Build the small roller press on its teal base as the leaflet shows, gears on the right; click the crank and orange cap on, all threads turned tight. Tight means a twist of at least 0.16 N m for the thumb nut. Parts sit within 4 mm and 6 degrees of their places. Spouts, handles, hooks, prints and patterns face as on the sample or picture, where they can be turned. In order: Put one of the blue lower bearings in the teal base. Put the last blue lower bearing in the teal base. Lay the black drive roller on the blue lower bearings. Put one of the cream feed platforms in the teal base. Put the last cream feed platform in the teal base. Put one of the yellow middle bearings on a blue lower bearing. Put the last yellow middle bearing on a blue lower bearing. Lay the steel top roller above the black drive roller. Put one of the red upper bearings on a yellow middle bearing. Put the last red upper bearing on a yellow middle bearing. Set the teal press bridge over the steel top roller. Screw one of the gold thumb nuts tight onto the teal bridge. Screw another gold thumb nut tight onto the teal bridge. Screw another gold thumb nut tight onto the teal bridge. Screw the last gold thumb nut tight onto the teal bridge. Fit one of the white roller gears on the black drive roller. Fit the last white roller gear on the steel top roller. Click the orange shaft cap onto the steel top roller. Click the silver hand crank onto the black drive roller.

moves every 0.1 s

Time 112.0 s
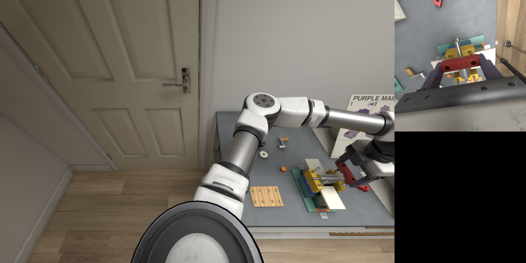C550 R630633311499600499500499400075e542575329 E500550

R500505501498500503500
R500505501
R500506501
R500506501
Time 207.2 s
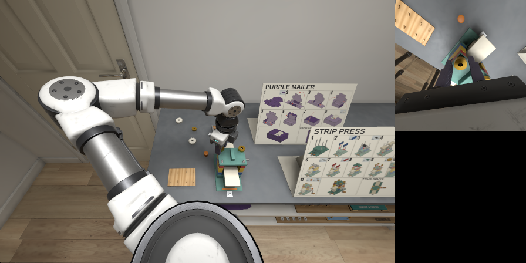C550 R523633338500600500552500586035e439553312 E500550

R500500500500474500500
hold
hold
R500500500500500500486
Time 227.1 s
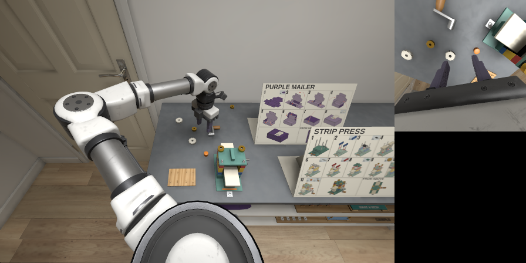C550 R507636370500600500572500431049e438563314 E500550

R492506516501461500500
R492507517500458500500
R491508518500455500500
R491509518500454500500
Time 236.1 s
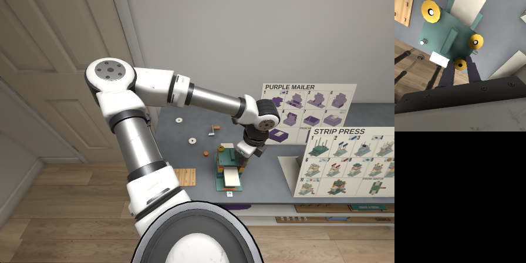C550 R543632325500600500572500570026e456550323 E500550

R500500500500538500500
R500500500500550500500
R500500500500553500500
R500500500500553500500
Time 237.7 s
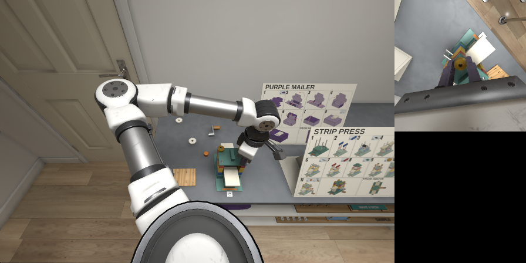C550 R544632324501600500434501425026e454563326 E500550

R499500500500553501500
R499500500500553500500
R499500500500553500500
R499500500500553501500
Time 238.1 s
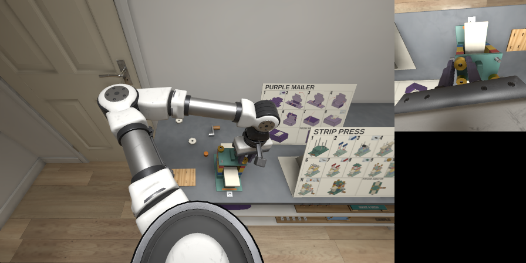C550 R543632324500600500401500483026e453567326 E500550

R499500500500553500500
R499500500500553500500
R499500500500553500500
R499500500500553501500
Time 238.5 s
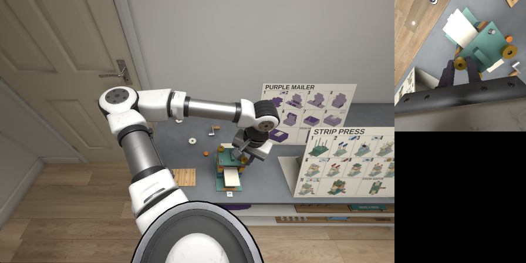C550 R543632324500600500418500557026e453568326 E500550

R499501500500552500510
R499501500500536500509
R500501500500516500500
hold
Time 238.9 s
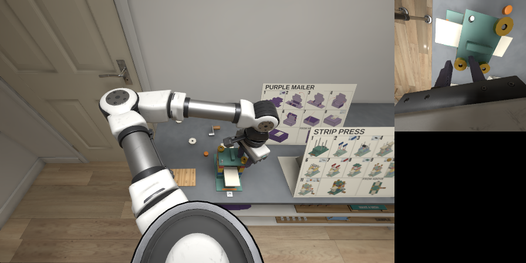C550 R543633325500600500457500590035e453570326 E500550

R500500500500498500500
R500499500500481500500
R500499500500460500500
R500500500500448500500e502498500
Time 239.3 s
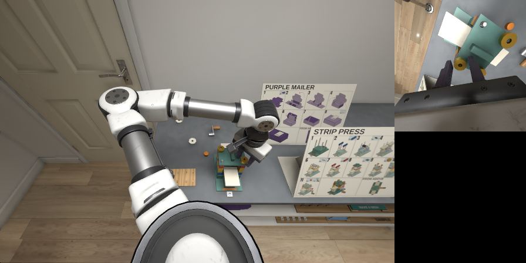C550 R543632325500600500427500568035e453569326 E500550

R500500500500446500500
R500500500500445500500
R500500500500445500500
R500500500500445500500
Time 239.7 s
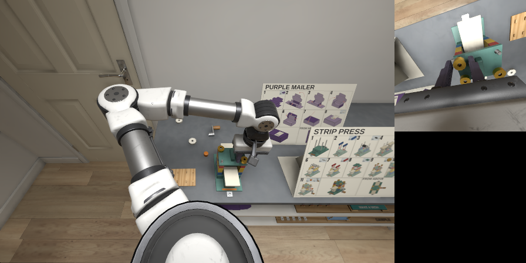C550 R543632325500600500400500495035e453567326 E500550

R501500500500445500500
R501500500500445500500
R500500501500445500500e499496499
R500500501500445500500
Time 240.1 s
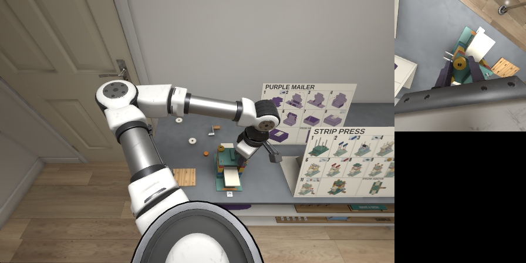C550 R543632325500600500435500424035e454564326 E500550

R500500500500445500500
R500500500500445500500
R500500500500445500500e499495499
R500500500500445499500
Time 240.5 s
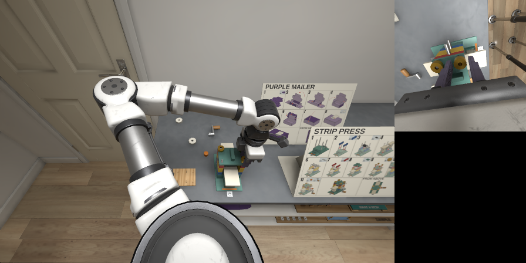C550 R543632325500600500509500400035e454561325 E500550

R501500500500445500500
R500500500500445500500
R500500500500445500500
R500500500500445500500e500493499
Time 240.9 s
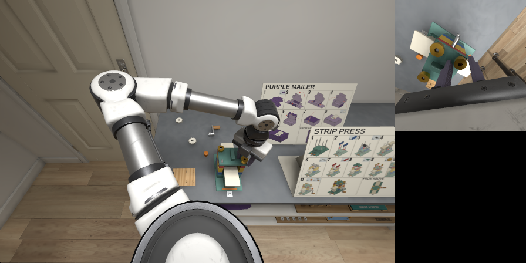C550 R543632325500600500578500438035e454557325 E500550

R500500500500445500500
R500500500500445500500
R500500500500445500500
R500500500500445500500e503492499
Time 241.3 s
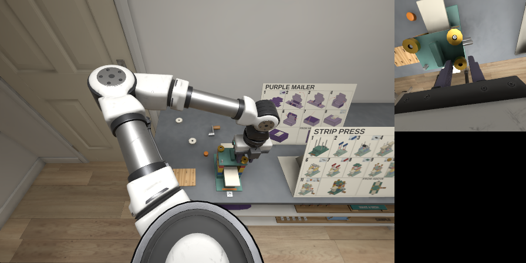C550 R543632325500600500599500513035e455554324 E500550

R500500500500445500500
R501500500500445500500
R500500500500446500500
R500500501500462500500
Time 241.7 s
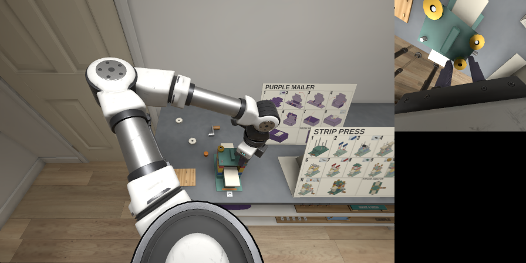C550 R543632325500600501562499579035e456550324 E500550

R500500500
R500500500500497500500
hold
R500500500500500500486
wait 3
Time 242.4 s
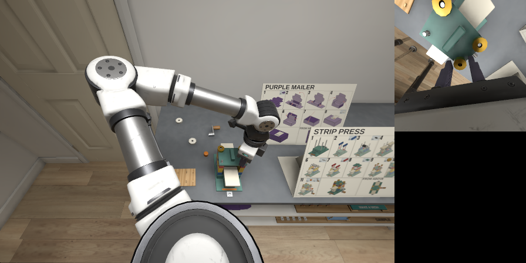C550 R543632325500600500556500583035e457549323 E500550

hold
hold
hold
hold
R500500501500502500500
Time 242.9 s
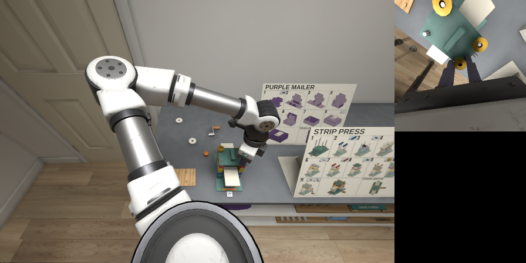C550 R543632325500600500556500583026e457549323 E500550

R500500501500518500494e499506501
R500500500500539500500
R500500500500552500500
R500500500500555500500
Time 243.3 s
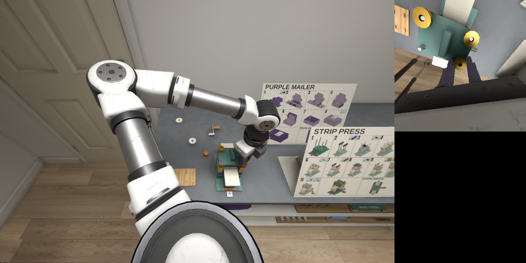C550 R543632325500600500588500548025e456552324 E500550

R500500500500555500500
R500500500500555500500
R500500500500556500500
R500500500500556500500
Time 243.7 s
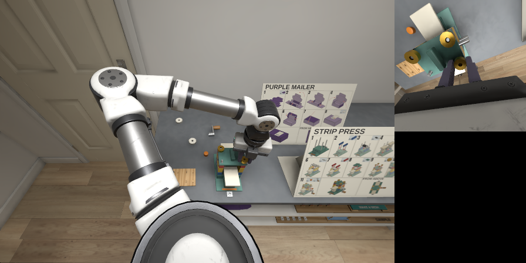C550 R543632325500600500595500469025e455556325 E500550

R500500500500555500500
R500500500500555500500
R500500500500555500500
R500500500500555500500
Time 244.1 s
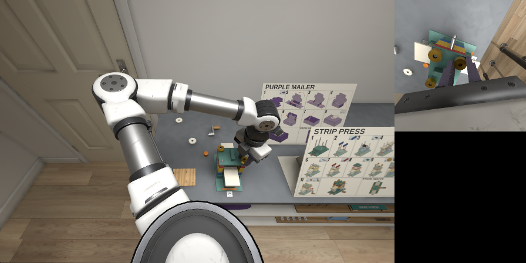C550 R543632325500600500544500410025e454559325 E500550

R500500500500555500500
R500500500500556500500
R500500500500556500500
R500500500500555500500
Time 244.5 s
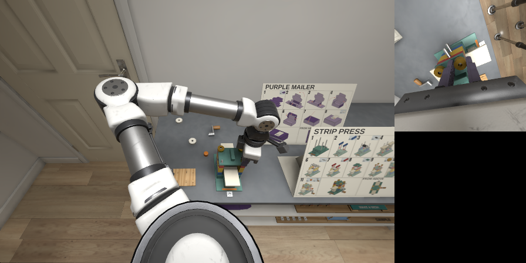C550 R543632325500600500465500406025e454562326 E500550

R500500500500555500500
R500500500500555500500
R500500500500555500500
R500500500500555500500
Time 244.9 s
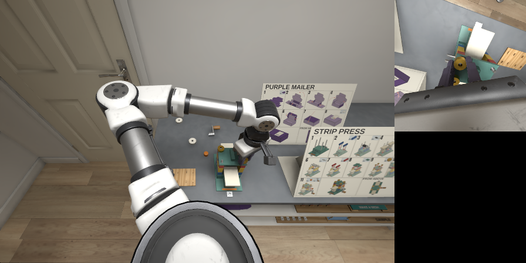C550 R543632325500600500413500451025e454565326 E500550

R500500501500556500500
R500500501500556500500
R500500501500555500500e499509501
R500500500500555500500
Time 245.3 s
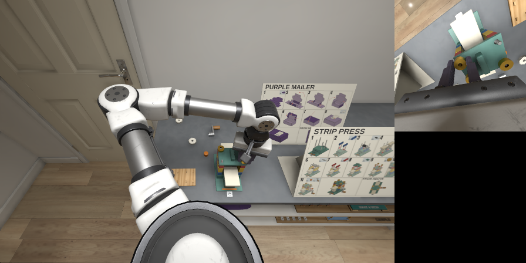C550 R543633325500600500408500539025e453568326 E500550

R500500500500555500500
R500500500500554500510
R500500500500537500500
R500500500500516500500
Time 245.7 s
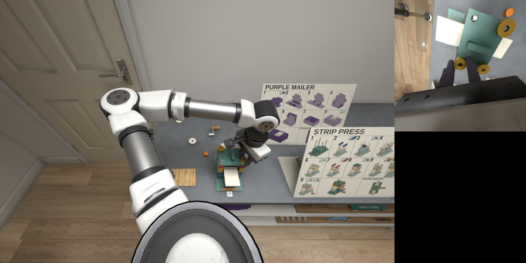C550 R543633325500600500455500589025e453570326 E500550

hold
hold
hold
R500500500500498500500
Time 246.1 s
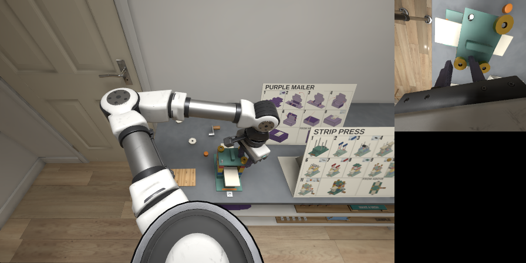C550 R543633325500600500458500591035e453570326 E500550

R500500500500482500500
R500500500500461500500
R500500500500448500500
R500500500500445500500
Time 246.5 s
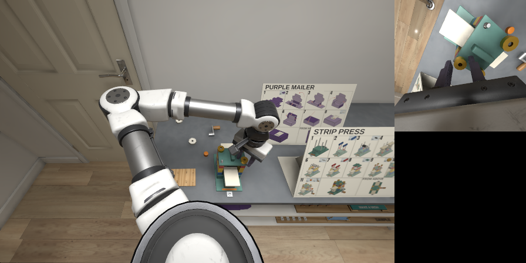C550 R543633325500600500421500562035e453568326 E500550

R500500500500445500500e501499500
R500500500500445500500
R500500500500445500500
R500500500500445500500
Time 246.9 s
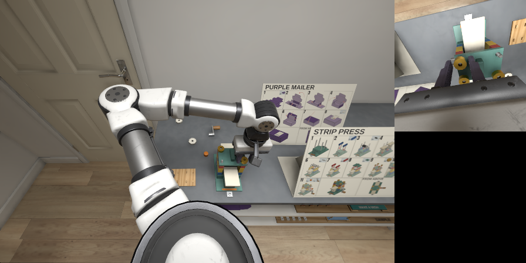C550 R543633325500600500400500496035e453567326 E500550

R500500500500445500500
R500500500500445500500
R500500500500445500500
R500500500500445499500
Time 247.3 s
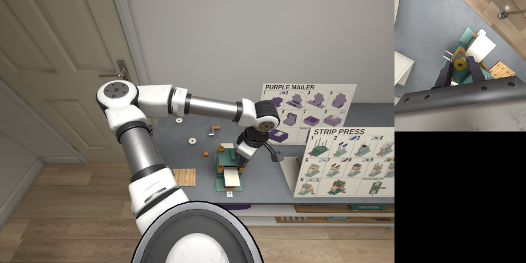C550 R543633325500600500441500419035e454564326 E500550

R500500500500445499500e500495498
R500500500500445500500
R500500500500445500500e503496500
R500500500500445500500
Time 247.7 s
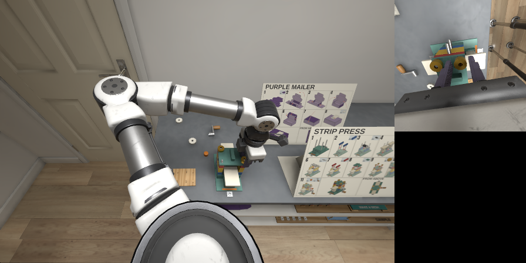C550 R543632325500600500508500400035e454561325 E500550

R500500500500445500500
R500500500500445500500
R500500500500445500500
R500500500500445500500
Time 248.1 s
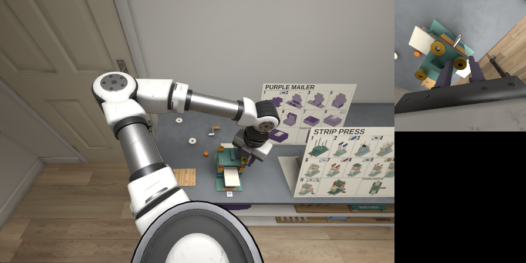C550 R543633325500600500583500445035e455558325 E500550

R500500500500445500500
R500500500500445500500e501494499
R500500500500444500500
R500500500500444500500
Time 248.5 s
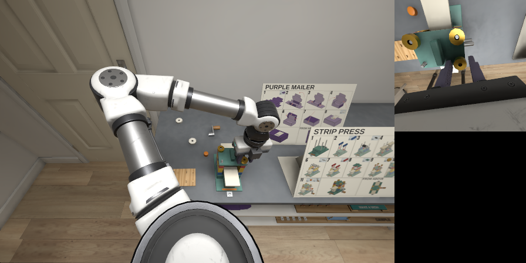C550 R543633325500600500598500522035e455554325 E500550

R500500500500445500500
R500500500500447500500
R500499500500463500500
R500499500500484500500
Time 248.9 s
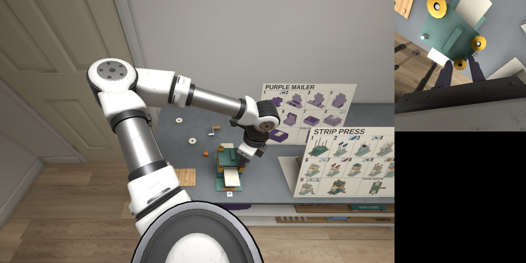C550 R543633325500600500560500580035e456550324 E500550

R500500500
hold
R500500500500501500485
hold
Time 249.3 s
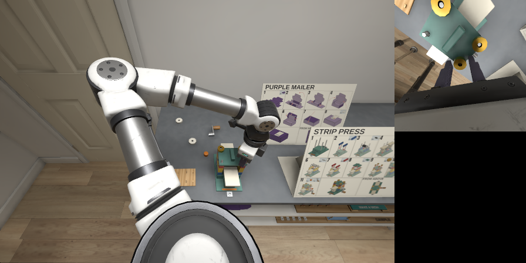C550 R543633325500600500558500582035e457550324 E500550

hold
hold
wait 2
R500500501500501500494
R500500501500518500500
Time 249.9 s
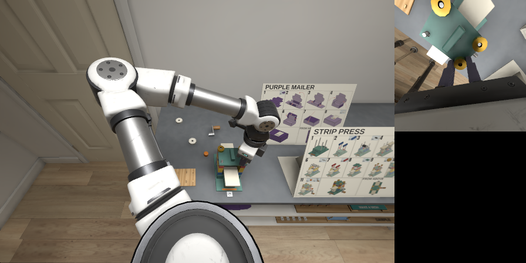C550 R543633325500600500558500582025e457550324 E500550

R500500501500539500500e497511502
R500500500500552500500
R500501500500555500500
R500501500500555500500
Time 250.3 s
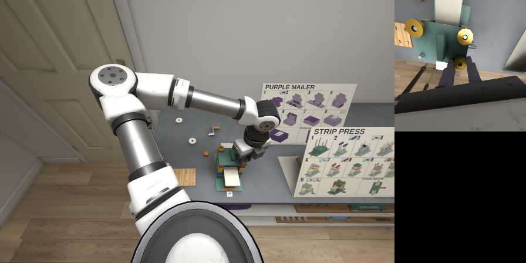C550 R543632325500600500593500537025e455554324 E500550

R500501500500555500500
R500501500500555500500
R500501500500555500500
R500501500500555500500
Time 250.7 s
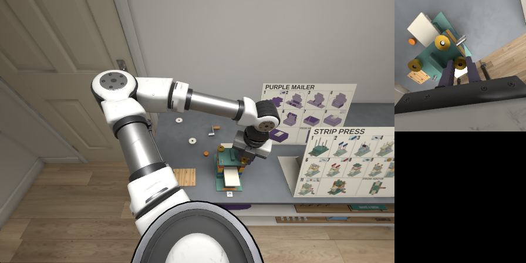C550 R543633325500600500587500450025e455557325 E500550

R500501500499556500500
R500501500499556500500
R500501500500555500500
R500501500500555500500
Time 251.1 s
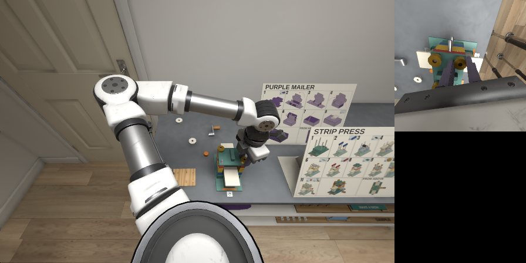C550 R543633325500600500524500403025e454561326 E500550

R500501500499555500500e500511502
R500501500499555500500
R500501500500555500500
R500501500500555500500
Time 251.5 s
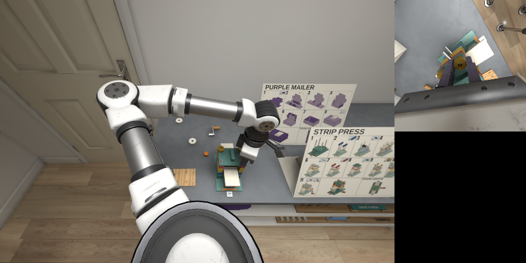C550 R543633325500600500447500415025e454564326 E500550

R500501500499555500500
R500501500499556500500
R500501500500556500500
R500501500500555500500
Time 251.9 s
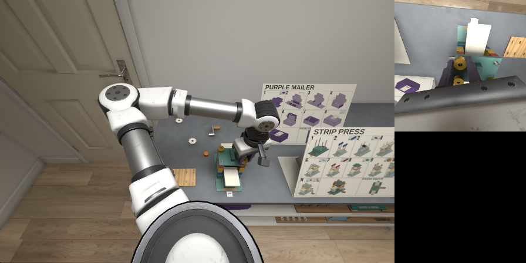C550 R543633325500600500402500480025e454566326 E500550

R500501500500555500500
R500501500500555500500
R500501500500555500500e501509501
R500501500500555500500
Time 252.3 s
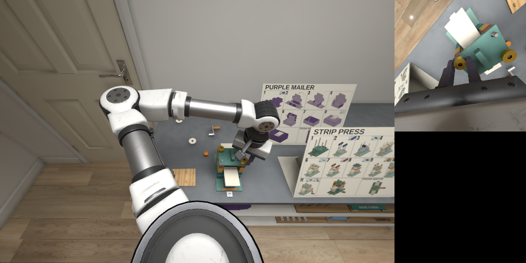C550 R543633325500600500418499557025e454569327 E500550

R500501500500554500510
R500501500500537500500
R500501500500516500500
hold
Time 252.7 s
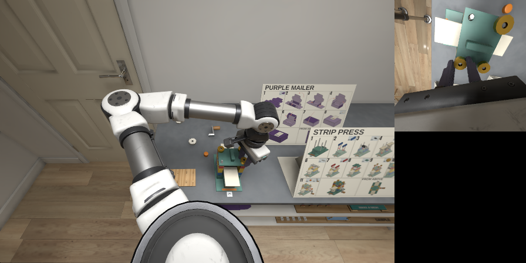C550 R543633325500600501457499590025e453571327 E500550

hold
hold
R500500500500498500500
R500500500500482500500
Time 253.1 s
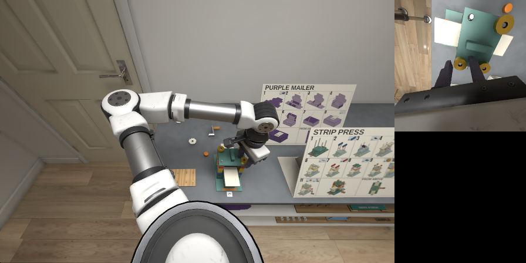C550 R543634325500600501458499591035e453571327 E500550

R500500500500461500500
R500500500500448500500
R500500500500445500500
R500500500500445500500
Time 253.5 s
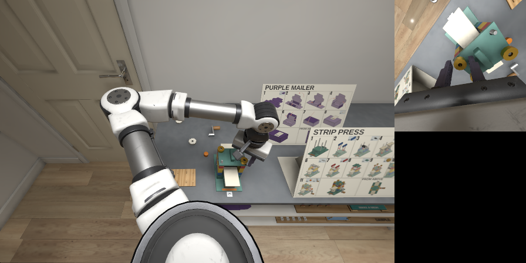C550 R543634325500600500411500545035e454569327 E500550

R500500500500445500500
R500500500500445500500
R500500500500445500500
R500499500500445500500e499497499
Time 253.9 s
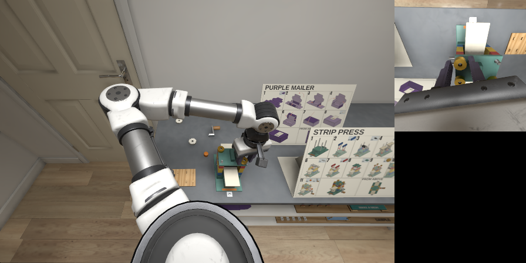C550 R543634325499600500406500467035e454566326 E500550

R500499500500445500500
R500500500500445500500
R500500500500445500500
R500500500500445500500
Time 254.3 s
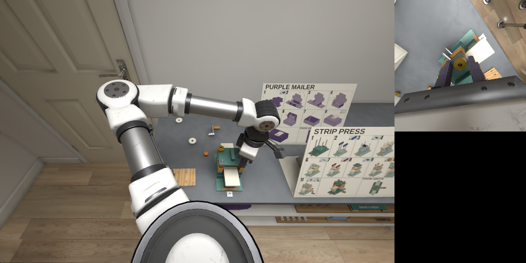C550 R543633325499600500459500409035e454563326 E500550

R500500500500445500500e499496499
R500500500500445500500
R500500500500445500500
R500500500501445500500
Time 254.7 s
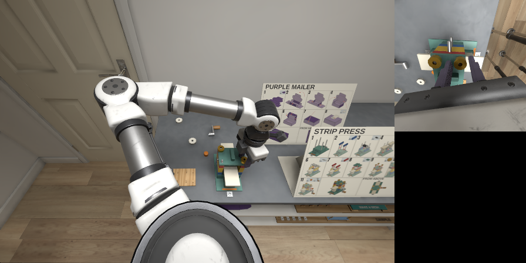C550 R543633325500600500537500407035e454561326 E500550

R500500500501445500500e500494499
R500500500500445500500
R500500500500445500500
R500500501500445500500
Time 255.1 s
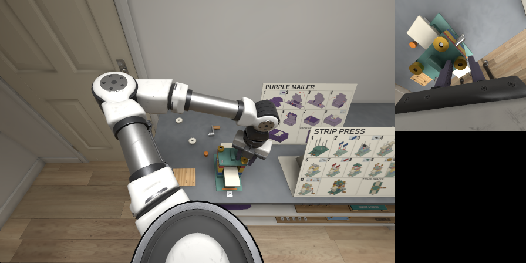C550 R543633325500600500593500462035e455558325 E500550

R500500500500445500500
R500500500500444500500e502493499
R500500500500445500500
R500500500500445500500
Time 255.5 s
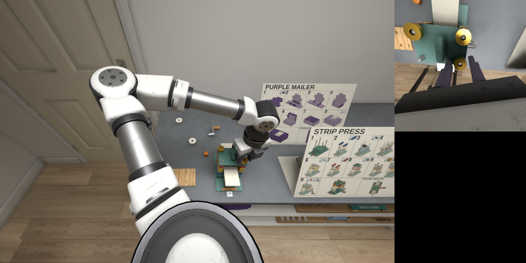C550 R543633325500600500591500541035e455554324 E500550

R500500500500446500500
R500500500500463500500
R500500500500485500500
R500500500500497500500
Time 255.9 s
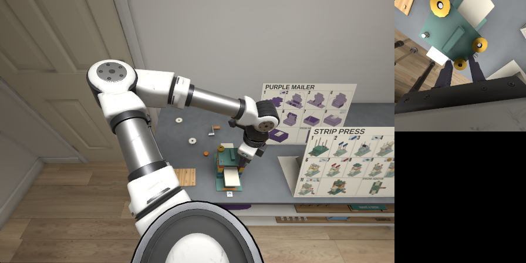C550 R543633325500600500558500582035e456551324 E500550

hold
R500500500500500500485
hold
hold
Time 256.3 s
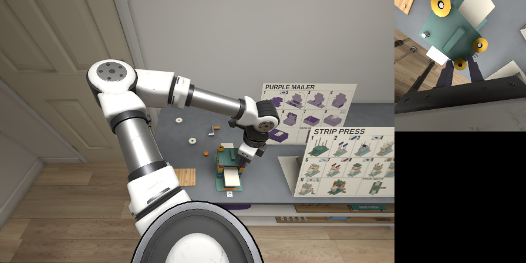C550 R543633325500600500558500582026e456551324 E500550

hold
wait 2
R501500500500502500494
R501500500500518500500
R501500500500539500500
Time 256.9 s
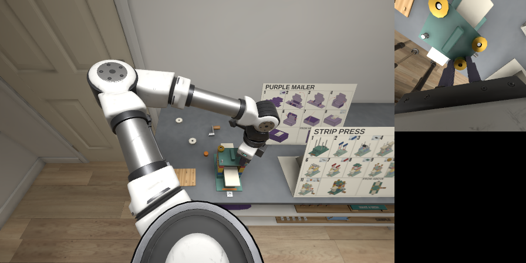C550 R543633325500600500565500576025e456551324 E500550

R500500500500552500500
R500500500500556500500e497513502
R500500500500556500500
R500500500500555500500
